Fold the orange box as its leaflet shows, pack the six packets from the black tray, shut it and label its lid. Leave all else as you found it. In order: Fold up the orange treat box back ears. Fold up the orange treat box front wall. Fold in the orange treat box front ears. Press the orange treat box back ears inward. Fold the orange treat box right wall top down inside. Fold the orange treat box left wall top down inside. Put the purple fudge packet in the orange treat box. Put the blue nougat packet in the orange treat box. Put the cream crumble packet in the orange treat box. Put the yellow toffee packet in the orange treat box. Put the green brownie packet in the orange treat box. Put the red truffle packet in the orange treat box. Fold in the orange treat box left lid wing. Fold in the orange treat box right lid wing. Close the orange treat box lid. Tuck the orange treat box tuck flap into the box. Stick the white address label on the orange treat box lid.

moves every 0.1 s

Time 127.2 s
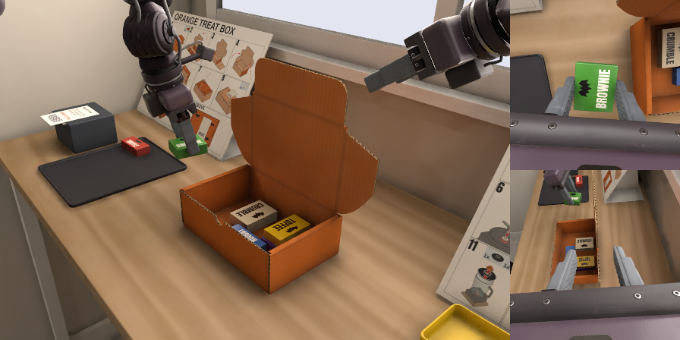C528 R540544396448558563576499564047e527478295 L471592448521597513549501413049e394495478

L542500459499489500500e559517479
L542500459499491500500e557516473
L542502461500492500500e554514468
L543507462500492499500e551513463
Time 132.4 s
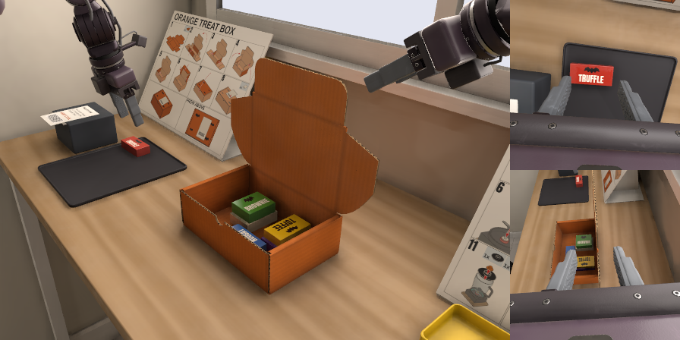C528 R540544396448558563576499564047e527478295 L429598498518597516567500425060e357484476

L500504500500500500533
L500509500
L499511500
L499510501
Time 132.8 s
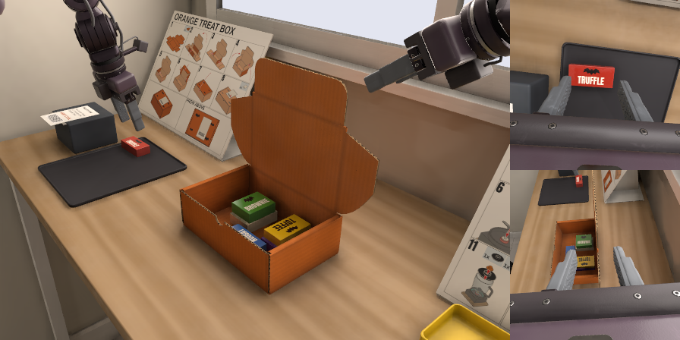C528 R540544396448558563576499564047e527478295 L429601498518597516567500425060e359486476

L499510502
L500512501500499500500
L500518500
L499523499
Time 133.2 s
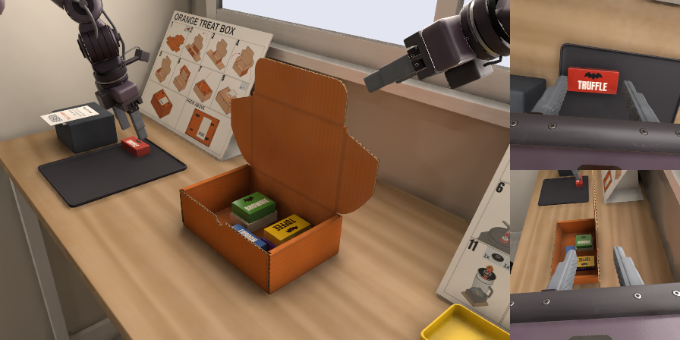C528 R540544396448558563576499564047e527478295 L430608499518597516567500426077e362489477

L499521499
L500514499
L499508499
L499504499
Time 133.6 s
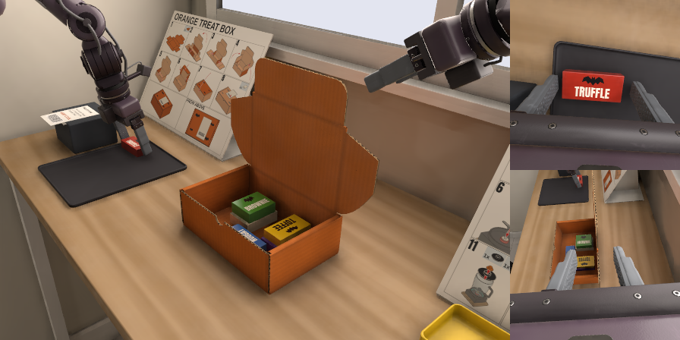C528 R540544396448558563576499564047e527478295 L430615499518597516567500426093e365493477

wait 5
L499499500
hold
L499499500
hold
hold
L499499500500500500460
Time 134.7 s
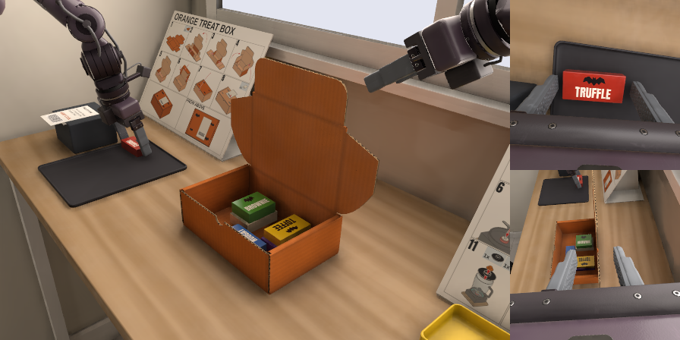C528 R540544396448558563576499564047e527478295 L429615499518597516567500426093e365493477

L499499500500500500460e505498502
L499499499501500500460
hold
hold
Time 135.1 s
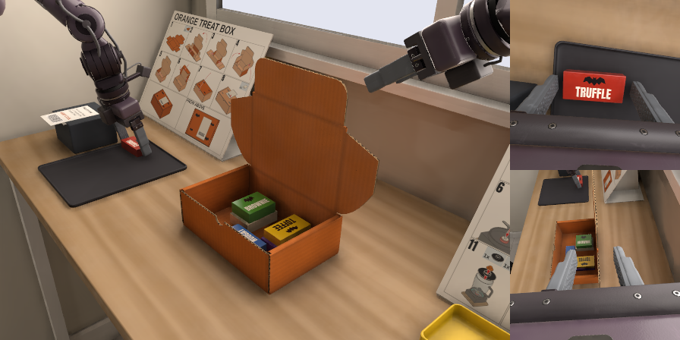C528 R540544396448558563576499564047e527478295 L429615499518597517567501426093e366492477

hold
hold
L500500500500500499460
L500500500500500499490
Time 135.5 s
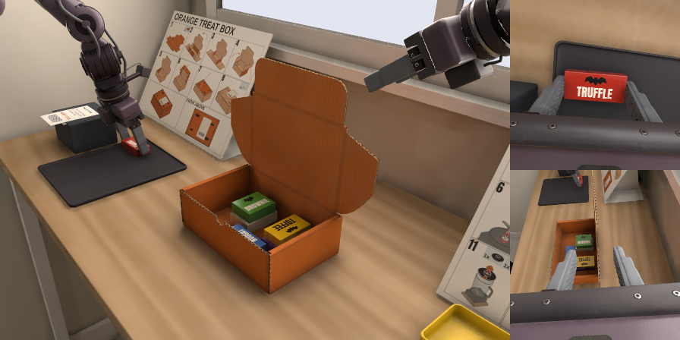C528 R540544396448558563576499564047e527478295 L429615499518597517567501426074e365492477

L500500499500500500490
L500496499500500500490
L501476498
L503456494
